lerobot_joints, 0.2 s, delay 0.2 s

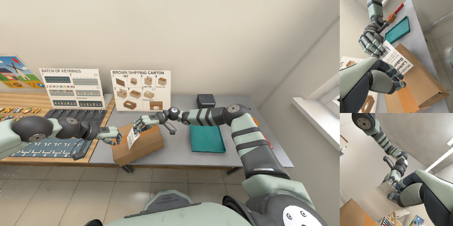R joints 87 20 56 82 -43 -44 -84, 426 105 210, -25 80 -54, -16 52 84, 0, tips 13 34 104, 17 43 106, 4 43 104, -11 43 102. L joints 140 64 38 127 39 -17 -92, 397 204 185, -2 3 -100, -39 92 4, 3, tips 13 -32 105, 17 -48 106, 3 -48 105, -11 -48 102. Torso joints 725. Base. Head -8 50. Camera 131 -10 674, 64 -9 -76, -14 -99 0
{"right_j1.pos": 87.0, "right_j2.pos": 20.4, "right_j3.pos": 55.6, "right_j4.pos": 82.5, "right_j5.pos": -42.6, "right_j6.pos": -43.8, "right_j7.pos": -84.2, "right_grip.pos": 0, "right_thumb_x.pos": 12.9, "right_thumb_y.pos": 33.6, "right_thumb_z.pos": 103.9, "right_index_x.pos": 17.3, "right_index_y.pos": 43.4, "right_index_z.pos": 105.8, "right_middle_x.pos": 4.0, "right_middle_y.pos": 43.1, "right_middle_z.pos": 104.2, "right_ring_x.pos": -10.9, "right_ring_y.pos": 43.1, "right_ring_z.pos": 101.6, "left_j1.pos": 140.4, "left_j2.pos": 64.2, "left_j3.pos": 38.3, "left_j4.pos": 127.2, "left_j5.pos": 38.7, "left_j6.pos": -17.2, "left_j7.pos": -92.0, "left_grip.pos": 4, "left_thumb_x.pos": 12.9, "left_thumb_y.pos": -31.7, "left_thumb_z.pos": 104.8, "left_index_x.pos": 17.3, "left_index_y.pos": -47.6, "left_index_z.pos": 105.6, "left_middle_x.pos": 3.1, "left_middle_y.pos": -47.6, "left_middle_z.pos": 105.3, "left_ring_x.pos": -10.6, "left_ring_y.pos": -48.2, "left_ring_z.pos": 102.3, "t1.pos": 724.8, "forward.pos": 0.0, "left.pos": 0.0, "turn_left.pos": 0.0, "pan.pos": -8.1, "tilt.pos": 49.7}

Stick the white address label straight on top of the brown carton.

{"right_j1.pos": 86.6, "right_j2.pos": 20.2, "right_j3.pos": 55.7, "right_j4.pos": 82.0, "right_j5.pos": -42.6, "right_j6.pos": -44.0, "right_j7.pos": -84.2, "right_grip.pos": 0, "right_thumb_x.pos": 12.9, "right_thumb_y.pos": 38.6, "right_thumb_z.pos": 102.3, "right_index_x.pos": 17.0, "right_index_y.pos": 39.6, "right_index_z.pos": 104.5, "right_middle_x.pos": 4.0, "right_middle_y.pos": 40.7, "right_middle_z.pos": 102.8, "right_ring_x.pos": -10.9, "right_ring_y.pos": 43.0, "right_ring_z.pos": 101.5, "left_j1.pos": 140.4, "left_j2.pos": 64.2, "left_j3.pos": 38.3, "left_j4.pos": 127.2, "left_j5.pos": 38.7, "left_j6.pos": -17.2, "left_j7.pos": -92.0, "left_grip.pos": 4, "left_thumb_x.pos": 13.0, "left_thumb_y.pos": -31.6, "left_thumb_z.pos": 104.8, "left_index_x.pos": 17.3, "left_index_y.pos": -48.4, "left_index_z.pos": 105.6, "left_middle_x.pos": 3.6, "left_middle_y.pos": -47.4, "left_middle_z.pos": 105.4, "left_ring_x.pos": -10.7, "left_ring_y.pos": -47.5, "left_ring_z.pos": 102.3, "t1.pos": 724.7, "forward.pos": 0.1, "left.pos": -0.1, "turn_left.pos": 0.0, "pan.pos": -8.1, "tilt.pos": 49.7}
